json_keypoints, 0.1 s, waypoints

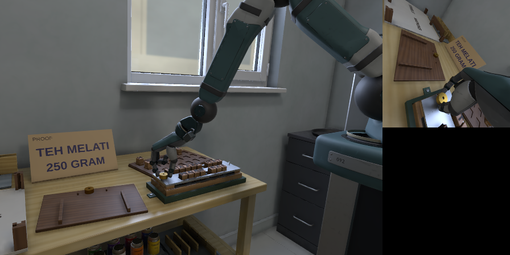R 369 -430 68, 0 0 -100, 56 -83 0, 10, tips 7 29 125, 20 63 125, 6 45 70. Base. Camera 724 212 365, -56 -80 -20, -82 56 5
{"arm": {"points": [369.1, -430.2, 188.3, 360.8, -418.0, 68.3, 377.5, -442.8, 68.4], "thumb": [7.3, 28.7, 124.6], "index": [20.2, 62.7, 125.2], "middle": [6.5, 44.5, 69.8]}, "base": [0.0, 0.0, 0.000]}

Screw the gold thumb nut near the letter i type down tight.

{"arm": {"points": [368.6, -430.4, 189.3, 363.3, -422.1, 69.3, 374.5, -438.7, 69.3], "thumb": [18.4, 40.2, 121.6], "index": [17.4, 52.1, 122.2], "middle": [6.5, 44.5, 69.0]}, "base": [1.0, 0.0, 0.000]}
